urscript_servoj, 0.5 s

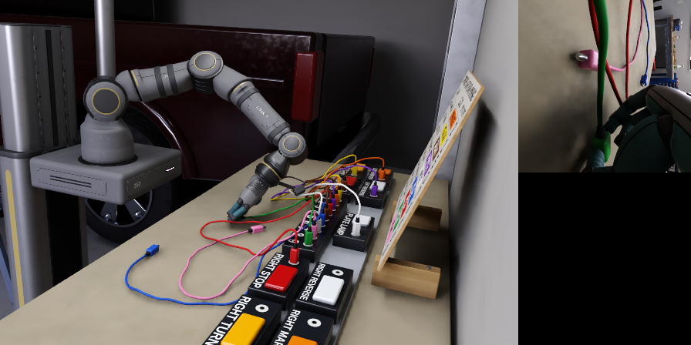R joints -37 68 -47 77 10 82 81, 438 -34 4, -54 6 -84, -11 -99 0, 11, tips 14 22 90, 14 56 91, 6 36 62. Torso joints 565. Base. Camera 821 -965 432, -32 90 -29, 94 35 6
servoj([-0.6424, 1.1948, -0.8139, 1.3463, 0.1660, 1.4331, 1.4064])
rq_move(220)
set_thumb([0.014, 0.022, 0.090])
set_index([0.014, 0.056, 0.091])
set_middle([0.006, 0.036, 0.062])
set_torso([0.565])
set_base([0.000, 0.000, 0.0000])

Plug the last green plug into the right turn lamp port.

servoj([-0.6422, 1.1945, -0.8135, 1.3467, 0.1666, 1.4320, 1.4052])
rq_move(242)
set_thumb([0.014, 0.026, 0.090])
set_index([0.015, 0.050, 0.091])
set_middle([0.006, 0.037, 0.062])
